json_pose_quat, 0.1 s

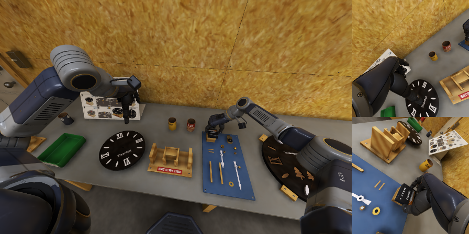R 582 -144 71, 0 0 -100, 0 100 0, 33, tips 15 13 124, 15 78 125, 6 43 67, -10 40 58, -21 40 53. L 435 230 328, 0 -1 -100, -100 0 0, 72, tips 15 12 123, 15 -105 124, 6 -44 75, -10 -40 66, -21 -39 60. Base. Camera 115 12 635, 70 10 -70, 15 -99 0
{"right": {"position": [0.582, -0.144, 0.071], "rotation": [0.000, 0.002, -1.000, 0.001], "gripper": 0.033, "thumb": [0.015, 0.013, 0.124], "index": [0.015, 0.078, 0.125], "middle": [0.006, 0.043, 0.067], "ring": [-0.010, 0.040, 0.058], "little": [-0.021, 0.040, 0.053]}, "left": {"position": [0.435, 0.230, 0.328], "rotation": [0.001, 0.708, -0.706, 0.002], "gripper": 0.072, "thumb": [0.015, 0.012, 0.123], "index": [0.015, -0.105, 0.124], "middle": [0.006, -0.044, 0.075], "ring": [-0.010, -0.040, 0.066], "little": [-0.021, -0.039, 0.060]}, "base": [0.000, 0.000, 0.000]}

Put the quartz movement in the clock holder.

{"right": {"position": [0.581, -0.142, 0.076], "gripper": 0.019, "thumb": [0.016, 0.029, 0.122], "index": [0.017, 0.061, 0.122], "middle": [0.006, 0.043, 0.065], "ring": [-0.010, 0.041, 0.057], "little": [-0.021, 0.040, 0.052]}, "left": {"position": [0.435, 0.228, 0.328], "rotation": [0.002, 0.706, -0.708, 0.010], "gripper": 0.056, "thumb": [0.015, 0.000, 0.125], "index": [0.015, -0.095, 0.126], "ring": [-0.010, -0.040, 0.067], "little": [-0.022, -0.039, 0.060]}}
